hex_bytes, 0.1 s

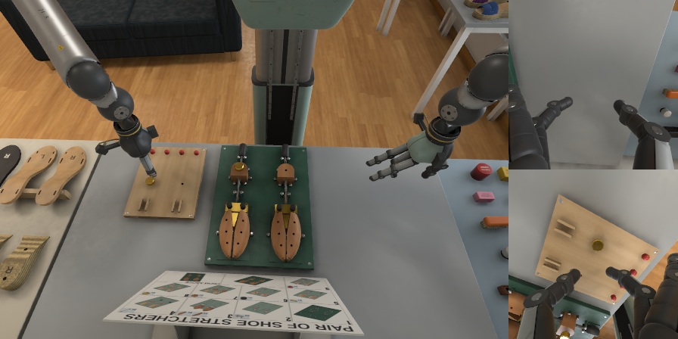R -318 680 489, 1 100 0, -47 1 88, 38, tips 0 -29 145, 23 102 129, 0 27 147, -23 102 129. L 389 637 420, 0 100 0, 100 0 -3, 62, tips 0 41 145, 23 -102 129, 0 -39 146, -23 -102 129. Base. Camera 775, -2 82 57, 100 2 0

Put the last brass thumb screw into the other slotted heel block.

85C8348BE804800727B2B80080080080080080080080080080080080080080080080080080080D800800800800800800800800800800800800800800800
